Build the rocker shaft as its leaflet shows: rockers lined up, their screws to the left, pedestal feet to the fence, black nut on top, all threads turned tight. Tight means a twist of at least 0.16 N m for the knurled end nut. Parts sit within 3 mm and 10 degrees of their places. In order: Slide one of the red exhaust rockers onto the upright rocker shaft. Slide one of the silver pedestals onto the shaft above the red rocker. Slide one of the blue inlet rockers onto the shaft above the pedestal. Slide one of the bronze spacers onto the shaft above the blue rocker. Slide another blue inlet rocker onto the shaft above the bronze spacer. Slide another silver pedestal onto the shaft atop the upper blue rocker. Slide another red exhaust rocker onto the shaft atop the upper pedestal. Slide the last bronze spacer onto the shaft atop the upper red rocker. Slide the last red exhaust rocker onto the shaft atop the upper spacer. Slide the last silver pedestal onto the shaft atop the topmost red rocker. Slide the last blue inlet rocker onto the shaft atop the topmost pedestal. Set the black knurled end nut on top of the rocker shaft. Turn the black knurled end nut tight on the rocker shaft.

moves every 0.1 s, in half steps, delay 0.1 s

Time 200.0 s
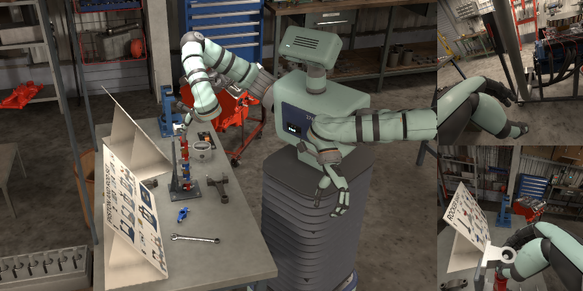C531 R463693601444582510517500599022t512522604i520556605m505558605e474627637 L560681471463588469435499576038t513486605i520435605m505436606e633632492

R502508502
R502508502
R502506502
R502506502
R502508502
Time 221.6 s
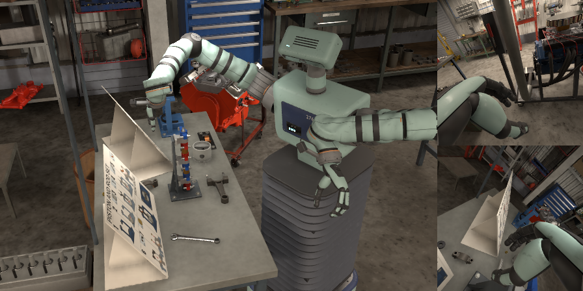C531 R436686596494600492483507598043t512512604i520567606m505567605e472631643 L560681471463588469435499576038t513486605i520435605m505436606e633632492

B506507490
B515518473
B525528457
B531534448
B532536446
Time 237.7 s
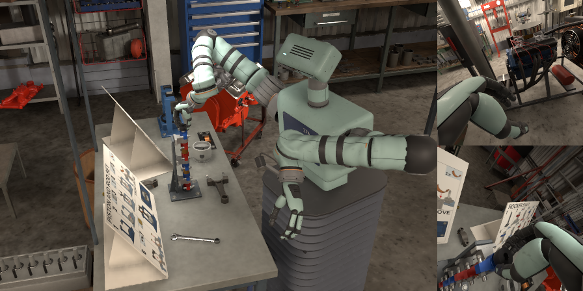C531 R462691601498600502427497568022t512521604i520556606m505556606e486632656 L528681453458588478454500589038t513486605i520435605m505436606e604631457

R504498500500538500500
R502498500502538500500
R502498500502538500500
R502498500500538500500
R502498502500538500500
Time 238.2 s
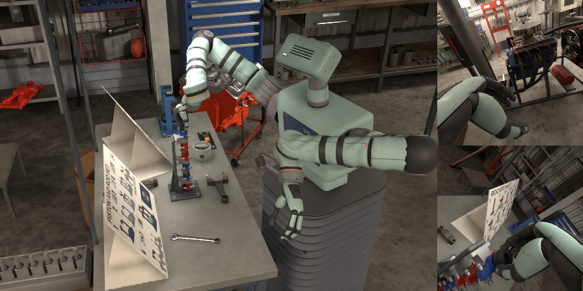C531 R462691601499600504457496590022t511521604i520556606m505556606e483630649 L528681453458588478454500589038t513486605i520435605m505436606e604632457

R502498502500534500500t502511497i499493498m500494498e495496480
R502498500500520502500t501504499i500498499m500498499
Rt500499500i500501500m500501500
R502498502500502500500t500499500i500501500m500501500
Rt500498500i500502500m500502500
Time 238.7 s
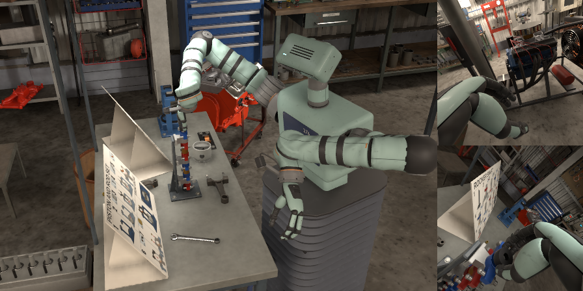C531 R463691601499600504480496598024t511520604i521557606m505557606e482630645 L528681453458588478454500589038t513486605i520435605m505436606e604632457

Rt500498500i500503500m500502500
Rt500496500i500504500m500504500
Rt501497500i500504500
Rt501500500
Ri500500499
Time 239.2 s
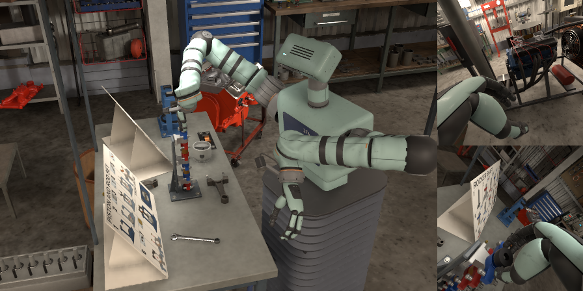C531 R463691601499600504480496598032t511516604i520561606m505561606e482630645 L528681453458588478454499589038t513486605i520435605m505436606e604632457

R504496504498498500500t501502500
R519496517496496500500
R525498527494494498500m500500499
R485498517496494498500
R442498496498492500500
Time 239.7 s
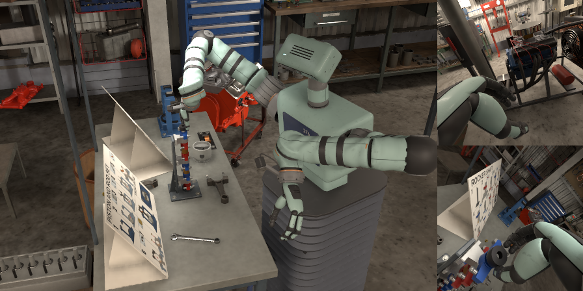C531 R465691604500600501477499597032t512517604i520561605m505561606e484631650 L528681452458588478454499589038t513486605i520435605m505436606e604632457

R455498468500492500500t505504500
R492500454500494500500t509510500
R543500478500492500500t503505500
R575496517500492502500t501501500
R552494544500494502500t499500500m499492499
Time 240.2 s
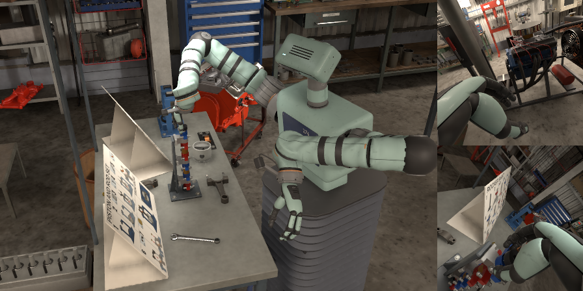C531 R461691598500600501470499595034t514518604i520561605m506568606e482630645 L527681452458588478454500589038t513486605i520435605m505436606e604632457

R506494548500494500500t499499500i498494500
R457498518500492498500m500499500
R431500483500492498500i499499500
R454500456500492500500
R496502450500494502500t511509500
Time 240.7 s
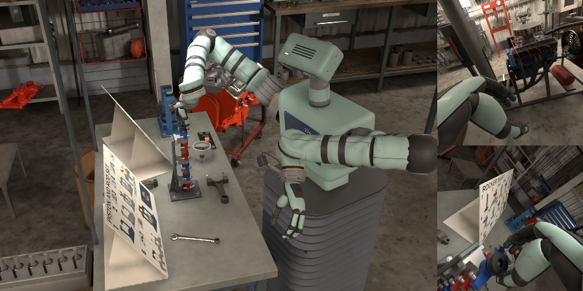C531 R460691603501600501463500593038t503510604i520561605m505561605e484630650 L529680453457588478454499589038t513486605i520435605m505436606e604631457

R547500486500494502500
R575494529498492502500t501502500
R550494550498492500500t499500500m499492499
R502494548500494500500
R454498512500494498500i500498500m500499500
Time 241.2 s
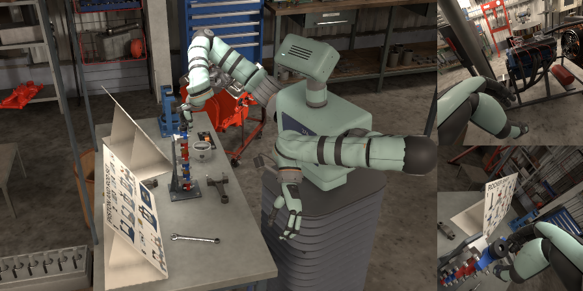C531 R467691603499600500456500590032t513518604i520563605m505562605e485630652 L528680453458588478454500589038t513486605i520435605m505436606e604632457

R431500477500494498500
R449500476
R476502493500498502500t512510501
Rt506509500
Rt502503500
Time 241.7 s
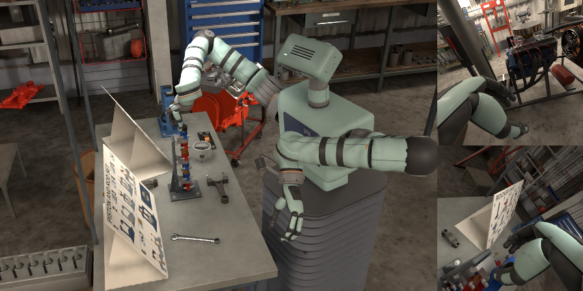C531 R456692601500600501452500588033t512515604i520561605m505561605e484631651 L528681452458588479454499589038t513486605i520435605m505436606e604632457

R508494504t499500500
hold
hold
R504496500
R504496502t498499500
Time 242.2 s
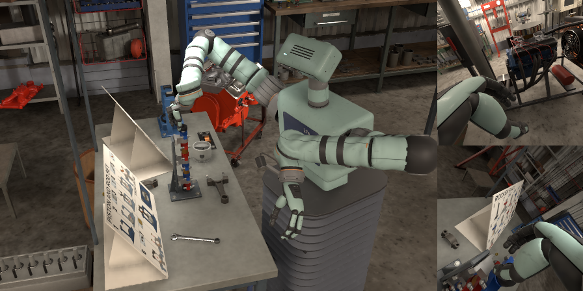C531 R457691602500600500452500588030t514518604i520561605m505561605e484631651 L528681453458588478454499589038t513486605i520435605m505436606e604631457

hold
Rt498499500
Rt498499500
R510498488t498499500
R521498463500496500500
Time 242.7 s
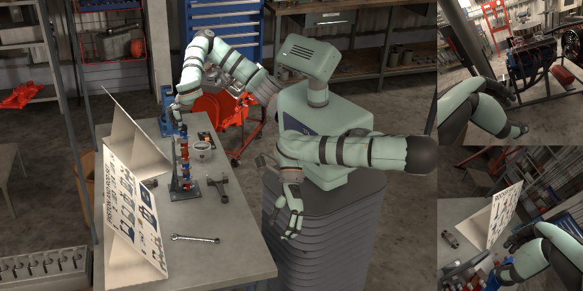C531 R457691602500600500452500588030t513518605i520561605m505561605e485630651 L528681453458588478454499589038t513486605i520435605m505436606e604632457

R541496472500492500500
R567496513500492500500t501500500
R558498544500492500500m499494499
R516498553500494498500m499491498
R471496529500494498500i499495500m500497500
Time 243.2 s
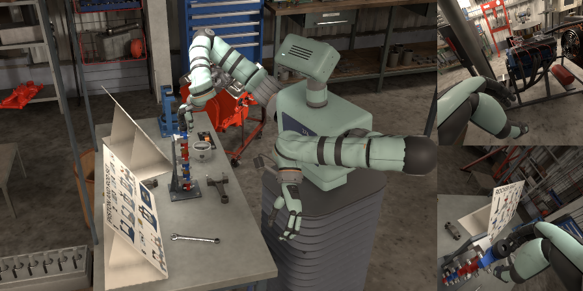C531 R467691602499600501446499584034t512517605i521565606m506563606e486629653 L528681453458588478454500589038t513486605i520435605m505436606e604632457

R439498486500494500500m500499500
R450500456500492500500i499500500m500501500
R488500444500492500500t507506500i500501500m500501500
R531500473500492500500t505507500
R565496523500492502500t501502500
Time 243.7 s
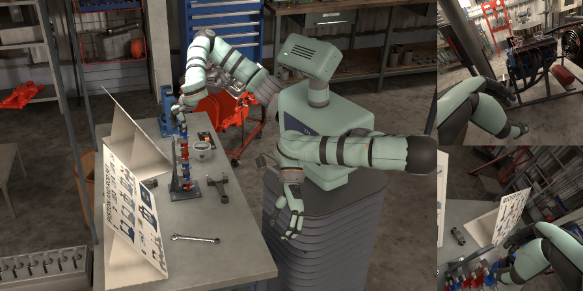C531 R459692597500600501441500581032t512516605i520561605m505561605e484630649 L528681452458588478454499589038t513486605i520435605m505436606e604631457

R556494554500494502500
R514496557498494500500i499495499m499491498
R469496525500494498500i499495499m500497499
R441500476502494498500m500499500
R454500448500492500500i500499500
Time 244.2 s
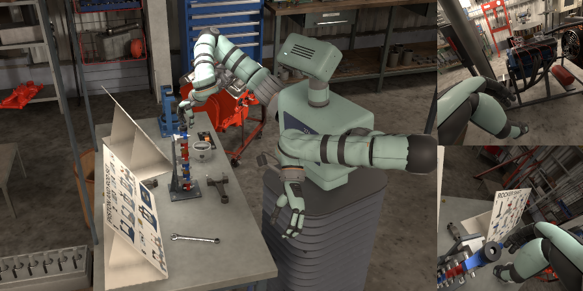C531 R464691606500600500435500576030t513518605i520561605m505560605e488631659 L529680453457588478454500589038t513486605i520435605m505436606e604632457

R494500442500492502500t508505500
R537500476500494500500t506506500i500501500m500501500
R565496531498492502500t502502500
R551494562498492500500m499496499
R508496560500494498500t499500500i498495500m498490498
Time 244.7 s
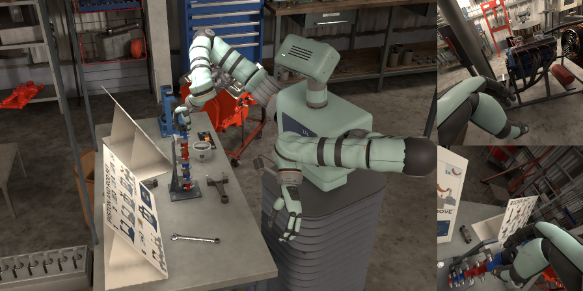C531 R464692599499600501429499571037t514518605i522566606m507569606e487630655 L527681452458588479454499589038t513486605i520435605m505436606e604632457

R467496521500494500500i499495500m499497500
R443498468500494500500m500499500
R460502442502494500500
R502500442500492502500t508505500
R539498480500492500500t506506500
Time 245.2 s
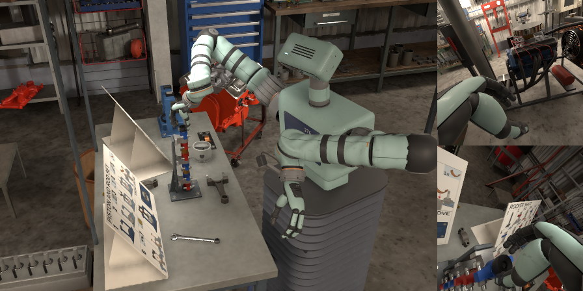C531 R459692600500600501425500566035t508513605i520561605m505561605e486631656 L529680453457588478454499589038t513486605i520435605m505436606e604631457

R562496538500492500500t502502500
R544496554498494500500
R501496524498494500500t499500500m498490498
R478496495i498492499m499497499
R482498489502498498500
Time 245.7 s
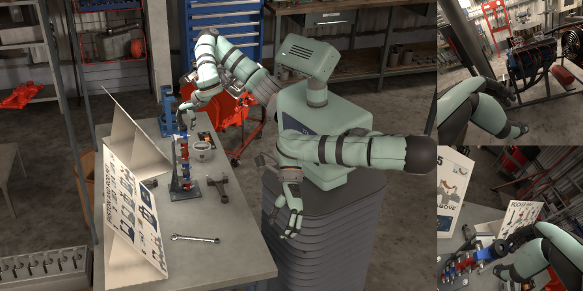C531 R465692603499600500420499560032t513518605i521564606m505561605e489632661 L529680454457588478454500589038t513486605i520435605m505436606e604632457

Ri499497499m500501500
hold
Ri499500500
Ri500501501
Ri501502501
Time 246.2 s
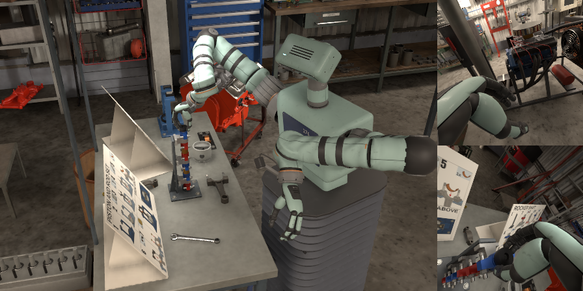C531 R463692601500600501419500559029t513518605i519559605m505561605e488632660 L528681452458588478454499589038t513486605i520435605m505436606e604632457

R502498504
R500498504
hold
hold
R502498502
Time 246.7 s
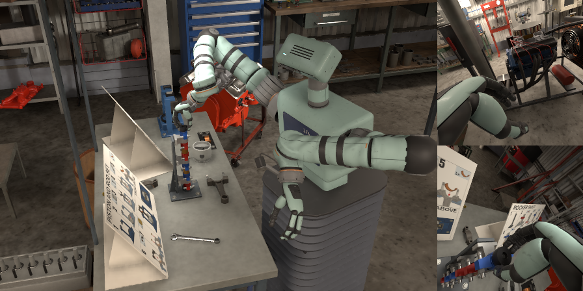C531 R463692602500600500419500559030t513518605i520561606m505561605e488632660 L528681453458588478454499589038t513486605i520435605m505436606e604632457

R502498504
R505498520
R505496536
R486496509500498502500
R463498463
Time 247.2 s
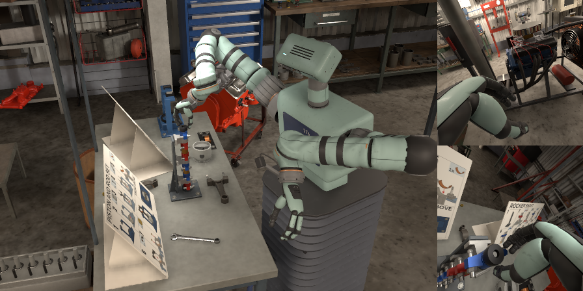C531 R463692606500600500419500559031t512518605i520561606m505561605e490634665 L528681453458588478454499589038t513486605i520435605m505436606e604632457

R482498445500498500500
R516498449t509507500
R544498498t506506500
R554498554t502502500
R529498567500498500500m499493500
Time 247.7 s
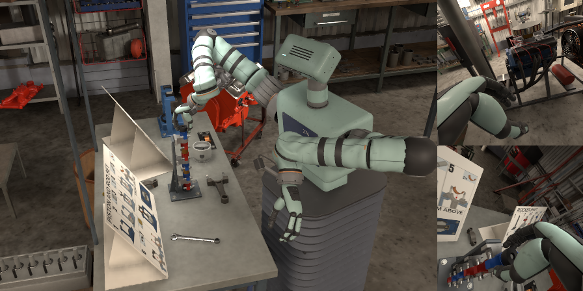C531 R464692599499600501418499558035t514518604i521564606m506568606e487631657 L527681452458588479454499589038t513486605i520435605m505436606e604631457

R486496551t499499500i498493499m500494500
R458496500m500498500
R450500450500498500500i499499500m500500499
R479500437m500501500
R518498449t510506500
